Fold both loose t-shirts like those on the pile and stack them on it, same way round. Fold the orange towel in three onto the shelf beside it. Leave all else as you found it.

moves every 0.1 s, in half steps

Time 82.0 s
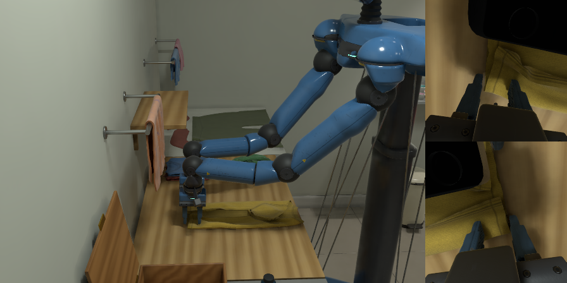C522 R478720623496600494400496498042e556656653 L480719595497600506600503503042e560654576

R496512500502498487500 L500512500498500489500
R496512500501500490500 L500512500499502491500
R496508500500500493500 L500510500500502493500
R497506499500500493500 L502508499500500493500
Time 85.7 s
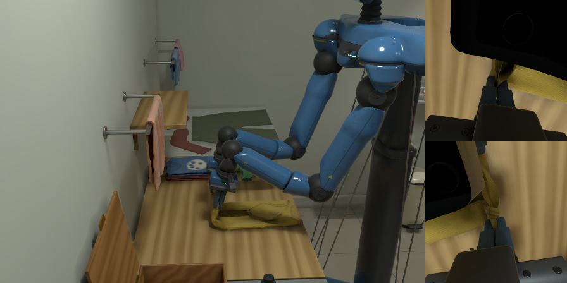C522 R501702624477597494403476498007e584673659 L504702596476597504597523504006e590673573

R539460500500502512500 L536462502500500512500
R540460501500502512500 L539462502500500512500
R542460503500500512500 L540462501500498512500
R542460503500500512500 L540460501500498512500
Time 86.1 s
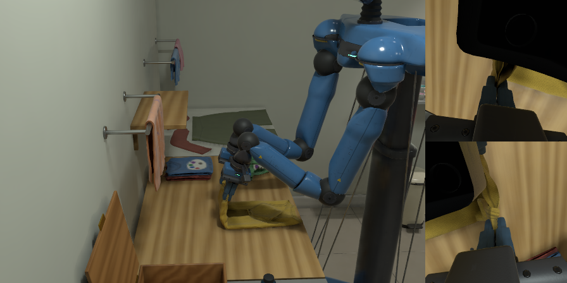C522 R510693625467594494406467499007e592675661 L512694596467594504594533505006e599676572

R542460500500500512500 L540460501498500513500
R544460499500502512500 L540462501498500513500
R545462501499502514500 L540464501500500512500
R543464502498500513500 L542466500500500512500
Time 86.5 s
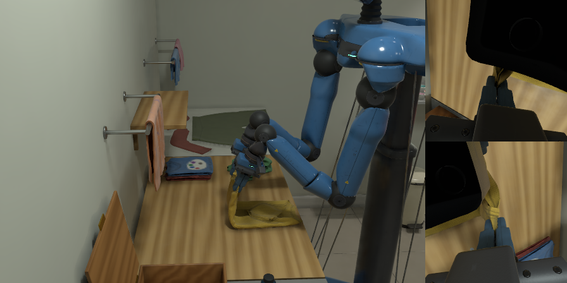C522 R520684625458590494409458500007e600677664 L521685597458591504591542505006e607677570

R543472502500500507500 L543472502
R545482501501500502500 L542482503
R542498500 L538498501
R539512502501500497500 L538512501
